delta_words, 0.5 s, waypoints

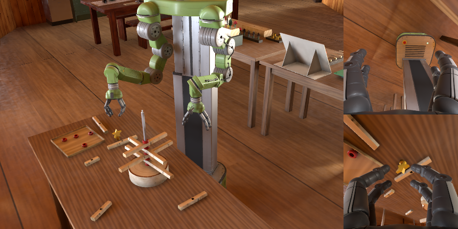R -384 987 1830, -1 97 -25, 100 -1 -10, 39, tips 18 -28 146, 18 28 147, -18 28 146, -18 -28 147. L 85 1041 1755, 0 100 0, -89 0 46, 126, tips 18 74 147, 18 -74 147, -18 -74 147, -18 74 147. Base. Camera 1131, -3 48 88, 100 6 0

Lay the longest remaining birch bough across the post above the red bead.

R left 131 down 65 away 135 tipaway 11 ccw 28 tipleft 2 open 1t500500500i500500500m500499500r500500500 L right 0 tipaway 0
